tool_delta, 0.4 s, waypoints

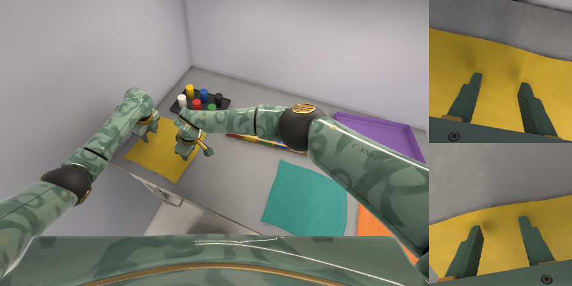R -101 588 332, -15 99 8, -44 1 -90, 44. L -269 587 413, -15 99 8, 44 -1 90, 44. Base. Head 0 57. Camera 1419, 0 84 54, 100 0 0

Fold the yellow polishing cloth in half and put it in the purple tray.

R500500517500500500500 L499500517500500500500 B500500500
